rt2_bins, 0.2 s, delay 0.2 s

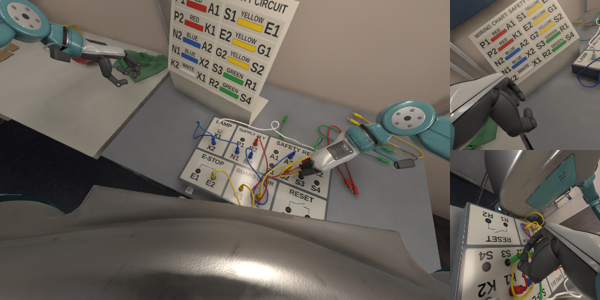R 299 -211 927, 1 10 -99, -50 86 9, 0, tips 18 42 106, 19 56 108, 7 45 63. L 499 375 1007, -8 -15 -98, -86 50 -1, 10, tips 18 -29 106, 18 -65 107, 7 -43 74. Base. Camera 125 9 1354, 44 6 -90, 14 -99 0

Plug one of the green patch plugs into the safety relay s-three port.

0 128 127 127 128 129 128 255 128 128 128 128 128 128 128 128 128 128 128 128 128 128 128 229 128 128 128 128 128 128 128 128 128 128 128 128
